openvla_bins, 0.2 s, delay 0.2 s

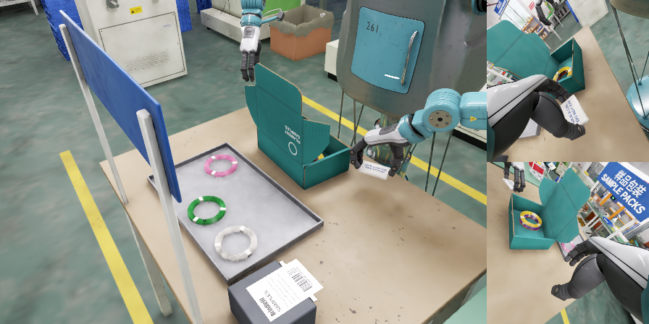R 32 -282 1165, 9 82 57, -30 57 -77, 57, tips 16 11 124, 21 83 125, 4 84 125. L 326 11 909, 5 79 62, 84 30 -46, 64, tips 15 -8 124, 21 -87 126, 4 -87 125. Base. Camera 657, -6 -79 -61

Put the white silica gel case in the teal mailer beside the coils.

124 129 113 109 132 115 147 128 123 128 128 131 128 128 129 128 101 105 137 128 122 123 131 128 128 128 128 128 128 128 128 128 128 128 128
